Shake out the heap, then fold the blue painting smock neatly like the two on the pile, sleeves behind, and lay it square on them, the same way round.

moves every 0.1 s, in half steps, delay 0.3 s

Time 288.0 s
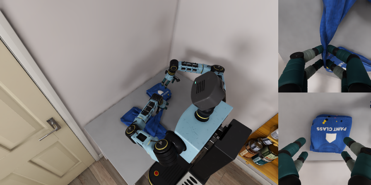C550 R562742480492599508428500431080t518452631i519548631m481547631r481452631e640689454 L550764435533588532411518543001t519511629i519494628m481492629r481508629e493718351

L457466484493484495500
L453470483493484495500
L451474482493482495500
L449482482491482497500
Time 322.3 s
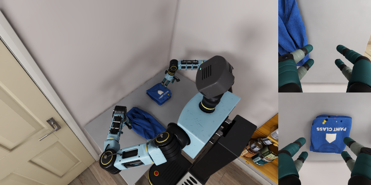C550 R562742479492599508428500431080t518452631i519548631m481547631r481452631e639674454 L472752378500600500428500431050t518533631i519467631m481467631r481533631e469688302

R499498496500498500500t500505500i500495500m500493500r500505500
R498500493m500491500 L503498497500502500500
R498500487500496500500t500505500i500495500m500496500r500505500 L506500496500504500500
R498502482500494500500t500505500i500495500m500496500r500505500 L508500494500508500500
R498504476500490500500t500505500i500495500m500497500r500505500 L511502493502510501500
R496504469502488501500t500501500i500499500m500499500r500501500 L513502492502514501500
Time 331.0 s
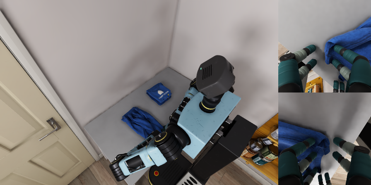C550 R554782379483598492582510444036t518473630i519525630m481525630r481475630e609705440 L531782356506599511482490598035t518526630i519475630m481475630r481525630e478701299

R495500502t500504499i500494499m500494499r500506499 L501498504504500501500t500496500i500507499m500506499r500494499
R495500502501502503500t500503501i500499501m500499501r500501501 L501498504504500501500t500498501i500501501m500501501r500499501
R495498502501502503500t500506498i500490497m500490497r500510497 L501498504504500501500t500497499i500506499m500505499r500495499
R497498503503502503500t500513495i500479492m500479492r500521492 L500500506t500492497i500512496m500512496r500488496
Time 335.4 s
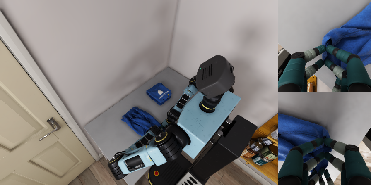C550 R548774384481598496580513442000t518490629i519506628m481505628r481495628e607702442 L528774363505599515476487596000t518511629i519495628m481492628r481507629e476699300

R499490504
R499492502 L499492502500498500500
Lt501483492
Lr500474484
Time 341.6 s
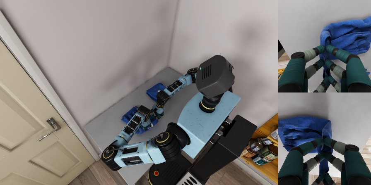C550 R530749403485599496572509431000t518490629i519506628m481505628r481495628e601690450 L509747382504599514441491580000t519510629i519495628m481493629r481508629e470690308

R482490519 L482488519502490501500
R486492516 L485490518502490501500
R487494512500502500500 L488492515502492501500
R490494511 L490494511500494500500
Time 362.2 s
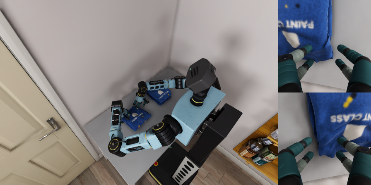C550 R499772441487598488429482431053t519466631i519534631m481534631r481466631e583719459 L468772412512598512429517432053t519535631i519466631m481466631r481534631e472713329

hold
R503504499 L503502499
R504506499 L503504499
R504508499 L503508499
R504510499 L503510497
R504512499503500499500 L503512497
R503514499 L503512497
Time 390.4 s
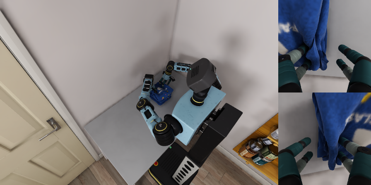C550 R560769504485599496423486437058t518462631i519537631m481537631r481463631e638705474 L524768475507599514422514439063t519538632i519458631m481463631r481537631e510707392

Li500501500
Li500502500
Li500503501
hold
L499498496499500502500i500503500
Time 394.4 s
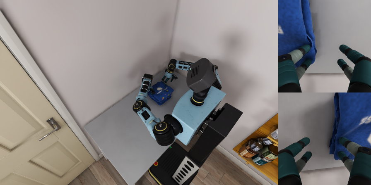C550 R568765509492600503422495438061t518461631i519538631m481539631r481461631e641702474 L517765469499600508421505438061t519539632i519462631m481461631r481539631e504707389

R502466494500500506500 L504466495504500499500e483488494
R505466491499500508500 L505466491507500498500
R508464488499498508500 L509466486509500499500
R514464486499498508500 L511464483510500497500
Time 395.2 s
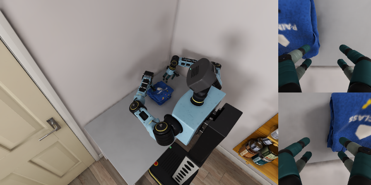C550 R569755508487599503422491438062t518461631i519539631m481539631r481461631e646697474 L519754468500599514421509439062t519539632i519461631m481461631r481539631e498706386

R512476485 L512476485505500498500
R508482488 L508482488
R505490491499500502500
R504494495 L502494494
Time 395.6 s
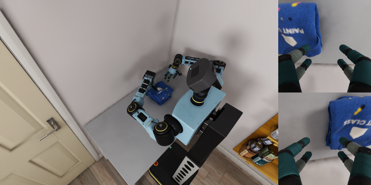C550 R571749505482598503423488437062t518461631i519539631m481539631r481461631e651692472 L521749465501598518421512440062t519539632i519461631m481461631r481539631e495706384

hold
hold
hold
R501498498500498500500t500497500i500504500m500503500r500496500 L499498496500502500500t500503500i500496500m500496500r500504500
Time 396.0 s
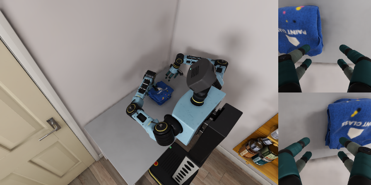C550 R573747504481598503423487437062t518461631i519539631m481539631r481461631e653690471 L522747464502598519421513440062t519539632i519461631m481461631r481539631e494706383

R501498498500494500500 L499500496500504500500
R503500497501490498500t500497500m500503500 L500500494499510502500m500497500
R503500497501484498500 L501500492499516502500
R506502496503478497500 L502500488499522502500
R508502496503472497500 L501500485499526502500
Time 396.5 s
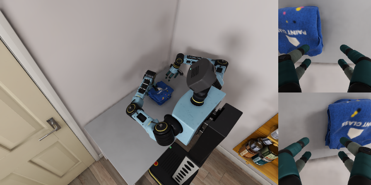C550 R573747504481598503424487437066t518459631i519541631m481541631r481459631e653690471 L522746464502598519421513441066t519541632i519459631m481459631r481541631e494706383

R510504497503466497500 L500502483497532503500
R510504497504460495500 L500504483496538505500
R511506498504458495500 L502506484496542505500
R511508498504456495500 L502508482496544505500
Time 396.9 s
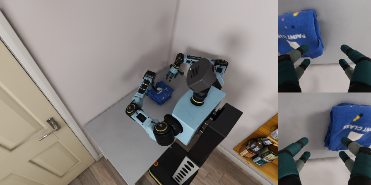C550 R574747504482598501431488428069t518458631i519542631m481542631r481458631e653690471 L523747463503598518414512450068t519542632i519458631m481458631r481542631e493706382

R510508497504454495500 L502508482496544505500
R510508497504454495500 L502510482494544504500
R510508497505454493500 L502510484494542504500
R510510497505454493500 L501510485496542505500
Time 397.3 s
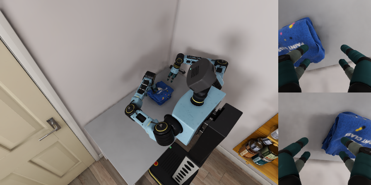C550 R575748504484599499450491414069t518458631i519542631m481542631r481458631e653690471 L523748460504599515405509471068t519542632i519458631m481458631r481542631e491706382

R508510496504454495500 L503512486496544505500
R508512496504454495500 L503512486496544505500
R508512496504456495500 L502512488496544505500
R506512496504456495500 L502512488496544505500
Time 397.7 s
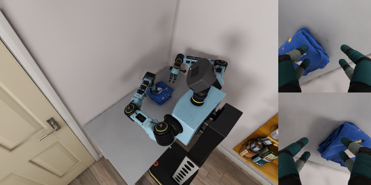C550 R577750504488599498475495403069t518458631i519542631m481542631r481458631e653691472 L523750458505599511400505495068t519542632i519458631m481458631r481542631e491706381

R505512498504454495500 L501514490496544505500
R503514497506454496500 L501514490496544505500
R503514497506454496500 L501516492496544505500
R504514495504454495500 L501516492496544505500
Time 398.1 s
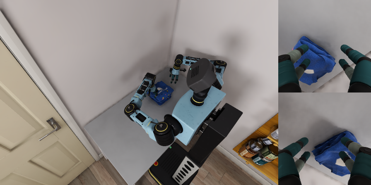C550 R578752504492600497502497400069t518458631i519542631m481542631r481458631e652692472 L524752456504600508402503521068t519542632i519458631m481458631r481542631e491705381

R503514497505454493500 L501516492496544505500
R503514497505456493500 L500516494496542505500
R501514496504462495500 L499516496497536503500
R501514498503470497500 L499516496497530503500
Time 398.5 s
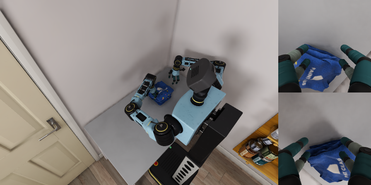C550 R579755504495600497529499404069t518458631i519542631m481542631r481458631e651693472 L524755455503600505411501546068t519542632i519458631m481458631r481542631e491705382

R499516497503480499500 L501518496499520502500
R499518497503486499500 L501520496499512502500
R499518496 L501522498499508502500
R499520496500494500500 L501524498499506502500
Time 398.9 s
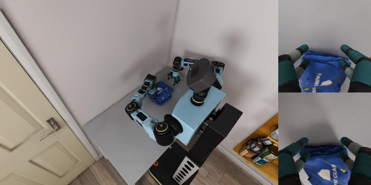C550 R579758503499600499550499413069t518458631i519542631m481542631r481458631e650695472 L524758454502600502424500565068t519542632i519458631m481458631r481542631e492704383

R499520496500494500500 L501524498500506500500
R499522496501492498500e495502502 L501526498500506500500
R499522496 L501528498500506500500
R499522497503494499500 L501528498500506500500
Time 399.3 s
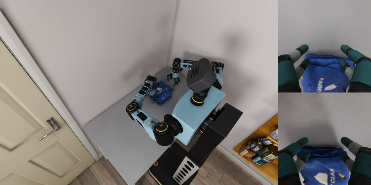C550 R579761503499600499556500417069t518458631i519542631m481542631r481458631e649696472 L524762454501600501428500569068t519542632i519458631m481458631r481542631e493705383

R499522496502494501500 L501526498500506500500
R499520496 L503524499
R499516496500496500500 L503518499502504501500
R499512496 L503514499
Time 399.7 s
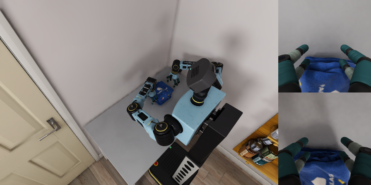C550 R579765503500600499559499419069t518458631i519542631m481542631r481458631e648697473 L524766455501600500431500572068t519542632i519458631m481458631r481542631e494707383

L501510498
R499504497 L501506498500502500500
hold
hold
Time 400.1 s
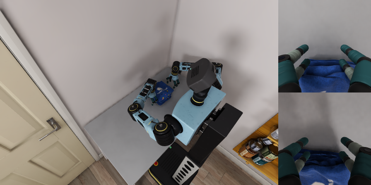C550 R579768503500600500561500421069t518458631i519542631m481542631r481458631e648698473 L524770455500600501432500574068t519542632i519458631m481458631r481542631e495708383

hold
R499498496
L501498498
R498496495502498501500 L503496499
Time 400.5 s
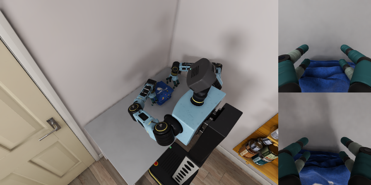C550 R579769503500600500561500421069t518458631i519542631m481542631r481458631e647698473 L524771455500600500433500574068t519542632i519458631m481458631r481542631e496708384

R498494495 L504496501
R496494492 L508494503499498502500
R494492492 L509492503
R493494491 L509492505
R493494491 L509494505
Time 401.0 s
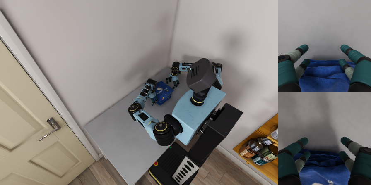C550 R579769503500600500562500421069t518458631i519542631m481542631r481458631e648698473 L525771455500600500433500574068t519542632i519458631m481458631r481542631e496708384

R493496489 L509496505
R493498489 L509498505
R493498489 L511498506
R493498489 L509498505
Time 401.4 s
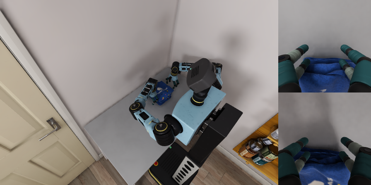C550 R578768502500600500562500421069t518458631i519542631m481542631r481458631e647698473 L526770457500600500432500574068t519542632i519458631m481458631r481542631e498708385

R493498491 L509498505
R493498491 L507498505
R493498491 L509500505
R493498489 L507500505
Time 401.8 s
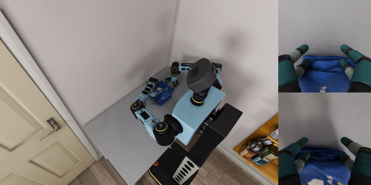C550 R576768500500600500562500421069t518458631i519542631m481542631r481458631e647698473 L528770458500600500432500574068t519542632i519458631m481458631r481542631e500707387

R493498489 L508500503
R493500491 L506498502
R494500492
R496498494 L504498501
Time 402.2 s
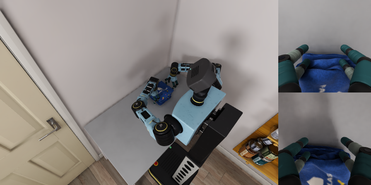C550 R575768499500600500562500421069t518458631i519542631m481542631r481458631e646699473 L529770459500600500432500574068t519542632i519458631m481458631r481542631e502707388

R498498495
hold
hold
hold
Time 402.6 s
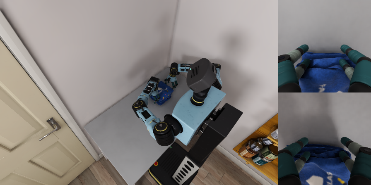C550 R574768498500600500562500421069t518458631i519542631m481542631r481458631e646699473 L530770460500600500432500574068t519542632i519458631m481458631r481542631e503707388

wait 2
R501498498 L499498496
R503498499 L498498495
R506498502 L494498492
R509498505 L493498491
R510498508 L490498488
R512496508 L488498485
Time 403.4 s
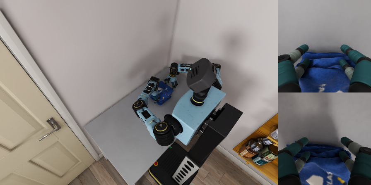C550 R574768498500600500562500421069t518458631i519542631m481542631r481458631e646700473 L530770460500600500432500574068t519542632i519458631m481458631r481542631e503707388

R512496508 L486496485
R512494508 L488496485
R512492508 L488494485e484494492
R512490508 L488490485
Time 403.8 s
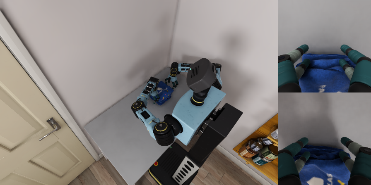C550 R576768500500600500562500421069t518458631i519542631m481542631r481458631e646699473 L528770459500600500432500574068t519542632i519458631m481458631r481542631e501707387

R512486508 L486486485
R512482508 L488484485
R512480508 L488482485
R510480508 L491480488
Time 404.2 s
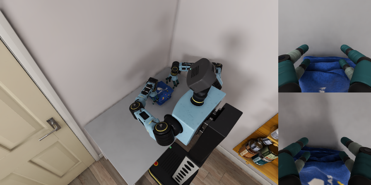C550 R578767502500600500562500421069t518458631i519542631m481542631r481458631e648698473 L526769457500600500432500574068t519542632i519458631m481458631r481542631e498707386

R507484505 L493484491
R506488502 L494488492
hold
hold
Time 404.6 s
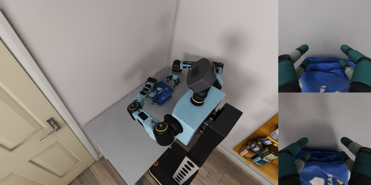C550 R580764503500600500562500421069t518458631i519542631m481542631r481458631e649696473 L524766455499600500432499574068t519542632i519458631m481458631r481542631e495706384

hold
hold
Rt500489500i500511500m500511500r500489500 L501498498t500511500i500489500m500489500r500511500
R501494498 L501494498
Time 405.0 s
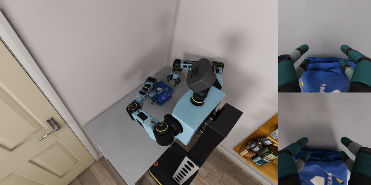C550 R580763504500600500562500421069t518458631i519542631m481542631r481458631e649695472 L524765454500600500432500574068t519542632i519458631m481458631r481542631e494706383

R501490498 L501490496
R501486498 L499486496
R501482496 L498482493
R503478497 L498476493
R503474497 L497472490
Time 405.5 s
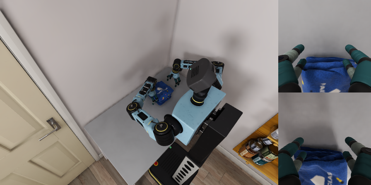C550 R580762504500600500562500421089t518447631i519552631m481552631r481448631e649695472 L524764454500600500432500574088t519552632i519448631m481448631r481552631e494705384

R506470496 L497466486
R506466494 L493462483
R507464492 L493460478
R508464490 L490462475
